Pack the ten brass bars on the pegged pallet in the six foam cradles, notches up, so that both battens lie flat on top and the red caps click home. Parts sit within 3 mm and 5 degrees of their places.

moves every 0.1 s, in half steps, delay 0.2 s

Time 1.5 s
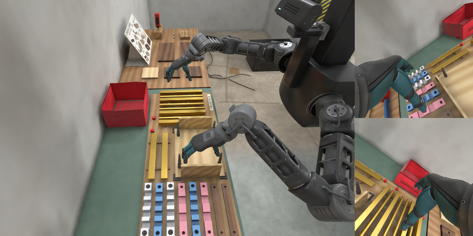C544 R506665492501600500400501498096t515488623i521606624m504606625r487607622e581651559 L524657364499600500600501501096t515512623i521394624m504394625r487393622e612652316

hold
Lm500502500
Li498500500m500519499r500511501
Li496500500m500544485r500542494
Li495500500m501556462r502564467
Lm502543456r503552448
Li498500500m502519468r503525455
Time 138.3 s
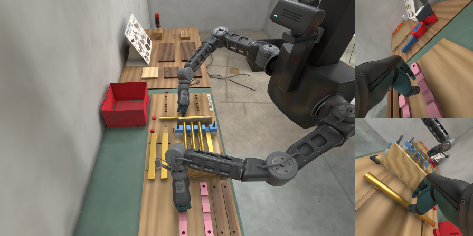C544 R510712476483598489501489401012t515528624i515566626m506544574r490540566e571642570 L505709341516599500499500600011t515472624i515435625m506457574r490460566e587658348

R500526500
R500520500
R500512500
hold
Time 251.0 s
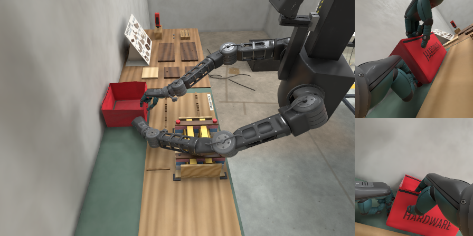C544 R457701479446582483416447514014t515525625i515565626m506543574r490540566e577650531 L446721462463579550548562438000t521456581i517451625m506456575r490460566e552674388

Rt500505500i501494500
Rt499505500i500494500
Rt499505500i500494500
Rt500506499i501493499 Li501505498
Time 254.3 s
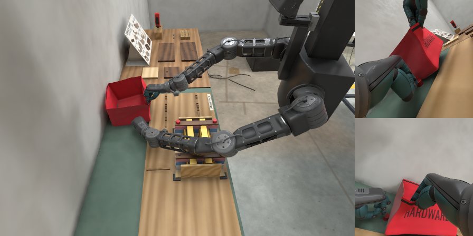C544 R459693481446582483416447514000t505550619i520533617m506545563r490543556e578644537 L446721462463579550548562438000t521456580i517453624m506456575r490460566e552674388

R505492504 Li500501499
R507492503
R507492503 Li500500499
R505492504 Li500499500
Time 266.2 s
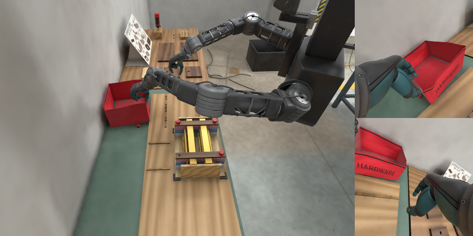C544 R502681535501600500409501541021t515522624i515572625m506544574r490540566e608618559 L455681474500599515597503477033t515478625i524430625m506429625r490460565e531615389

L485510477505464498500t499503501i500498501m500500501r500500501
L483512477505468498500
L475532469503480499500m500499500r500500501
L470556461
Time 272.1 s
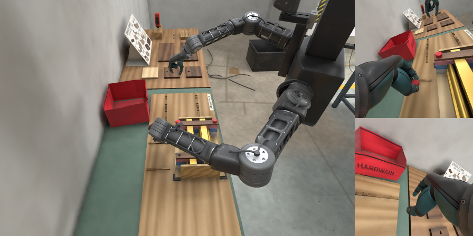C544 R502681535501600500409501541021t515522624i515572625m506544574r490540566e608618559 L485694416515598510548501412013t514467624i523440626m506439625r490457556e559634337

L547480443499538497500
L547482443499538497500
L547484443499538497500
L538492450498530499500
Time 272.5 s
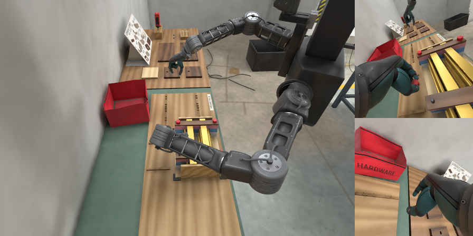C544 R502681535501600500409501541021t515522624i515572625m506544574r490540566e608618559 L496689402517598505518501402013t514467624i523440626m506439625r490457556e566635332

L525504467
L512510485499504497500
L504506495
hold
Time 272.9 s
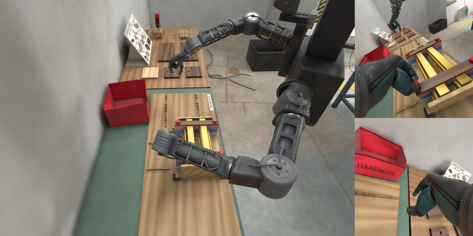C544 R502681535501600500409501541021t515522624i515572625m506544574r490540566e608618559 L503688392518598501501501400013t514467624i523440626m506439625r490457556e571636329

hold
hold
L501504496498498499500
L502506494
Le504508501
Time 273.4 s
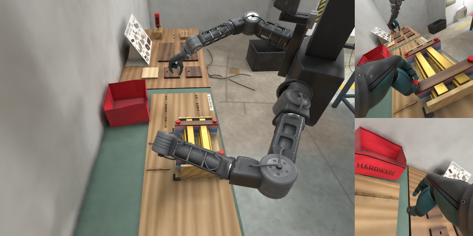C544 R502681535501600500409501541021t515522624i515572625m506544574r490540566e608618559 L503688392519598501501501400013t514467624i523440626m506439625r490457556e571636329

hold
hold
hold
hold
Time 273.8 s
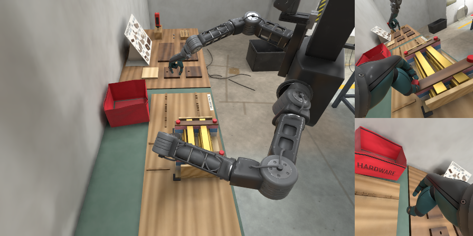C544 R502681535501600500409501541021t515522624i515572625m506544574r490540566e608618559 L504689391519598501502500400013t514467624i523440626m506439625r490457556e572637329

L498500499
L498504499
L500510500
L500514500
L500512500
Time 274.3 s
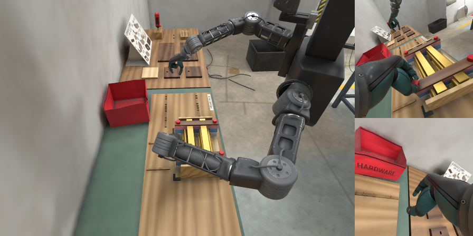C544 R502681535501600500409501541021t515522624i515572625m506544574r490540566e608618559 L503689391519598500502500400013t514467624i523440626m506439625r490457556e571637329

L500512500499500502500
L501512498
L501512498
L501516498
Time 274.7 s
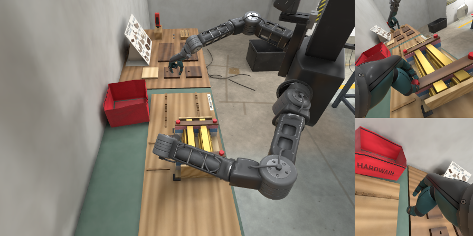C544 R502681535501600500409501541021t515522624i515572625m506544574r490540566e608618559 L503692391518598500502500400013t514467624i523440626m506439625r490457556e571637329

hold
hold
L501504498
L501496498
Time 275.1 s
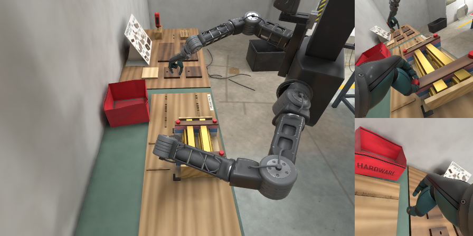C544 R502681535501600500409501541021t515522624i515572625m506544574r490540566e608618559 L503693392518598501502500400013t514467624i524439626m506439625r490457556e571637329

L501494498
Lt503476491i498516494
hold
hold
Rt500488500i500512500 Lt501488496i498508497m500506497
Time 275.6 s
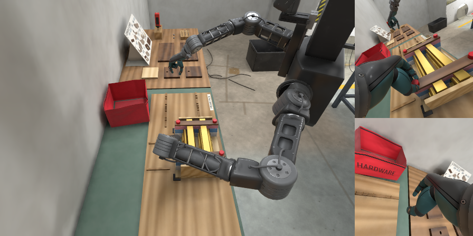C544 R502681535501600500409501541021t515522624i515572625m506544574r490540566e608618559 L503692391518598500502500400013t514467624i524439626m506439625r490457556e572637329

Rt500476500i500524500 Lt500501500i499499500m500501500
Rt500468499i500532499 Lt500502500i499497500m500498500
Rt500476498 Lt500504500i500496500m500496500
Lt500510500i500489499m500490499r500501503
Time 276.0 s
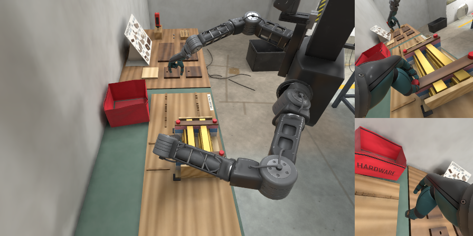C544 R502681535501600500409501541045t515507625i515588626m506544574r490540566e608618559 L503692391518598500502500400015t514468624i525438626m506438626r490457556e572637329

L500500500t501522500i498480499m500479499r500501505
Ri500501500 Lt501530500i499472499m500474500r500501505
Lt501533499i499466499m500468501r500501506
Lm500476500r500501505
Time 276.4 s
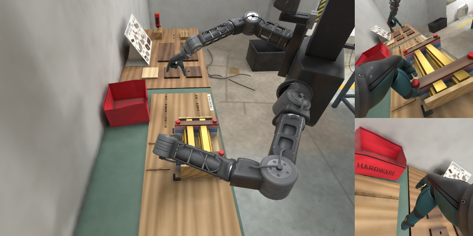C544 R502681535501600500409501541071t515488623i515605624m506544574r490540566e608618559 L503692391518598500502500400045t515483624i524423626m506422625r490458559e572637329

Lt500513498r500501504
Lr500501503
hold
Lt500501500r500500501
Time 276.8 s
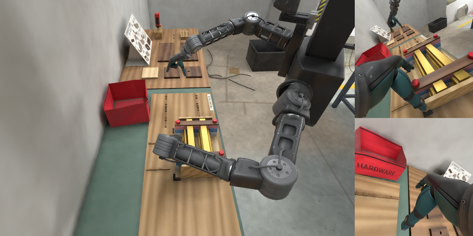C544 R502681535501600500409501541072t515488623i515606624m506544574r490540566e608618559 L503692391518598500502500400096t515511623i523395625m506394625r490460565e572637329

hold
hold
hold
hold
hold
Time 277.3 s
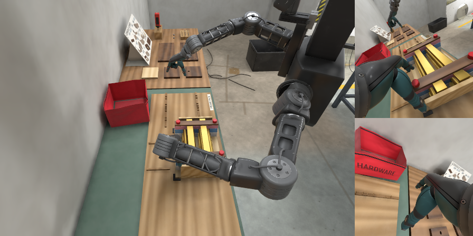C544 R502681535501600500409501541072t515488623i515606624m506544574r490540566e608618559 L503692391518598500502500400096t515512623i523396625m506394625r490460566e572637329

L498492499
L496480499500498500500
L478468492499492504500
L448460480498480510500
L423458471499472515500
L410466466498470516500
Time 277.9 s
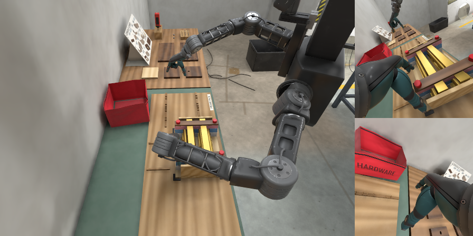C544 R502681535501600500409501541072t515488623i515606624m506544574r490540566e608618559 L501688390517599500505499400096t515512623i523396625m506394625r490460566e571637329

L405474464496470518500
L406482465496472516500
L425492472498478512500
L455504483
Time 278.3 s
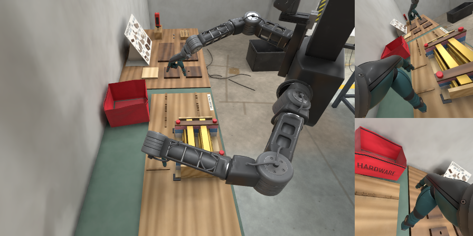C544 R502681535501600500409501541072t515488623i515606624m506544574r490540566e608618559 L482680384505600501526500403096t515512623i523396625m506394625r490460566e567635331

L481510493499498504500
hold
hold
L500500500
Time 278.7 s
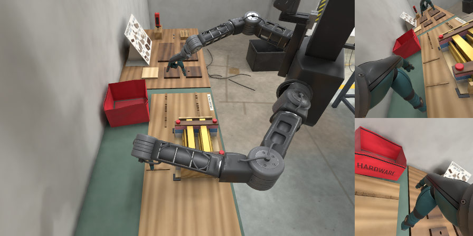C544 R502681535501600500409501541072t515488623i515606624m506544574r490540566e608618559 L471680380500600501535501406096t515512623i523396625m506394625r490460566e563634334

hold
hold
hold
hold
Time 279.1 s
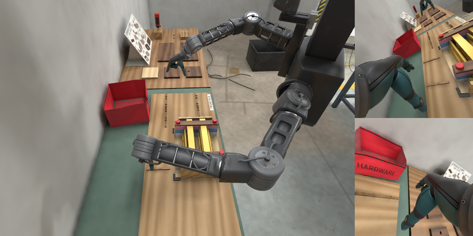C544 R502681535501600500409501541072t515488623i515606624m506544574r490540566e608618559 L471680380499600501535501406096t515512623i523396625m506394625r490460566e563634334

hold
hold
hold
hold
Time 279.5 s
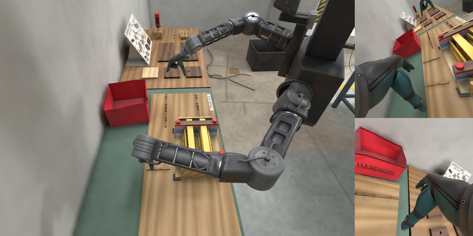C544 R502681535501600500409501541072t515488623i515606624m506544574r490540566e608618559 L471680380499600501535501406096t515512623i523396625m506394625r490460566e563634334

hold
hold
hold
hold
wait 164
done
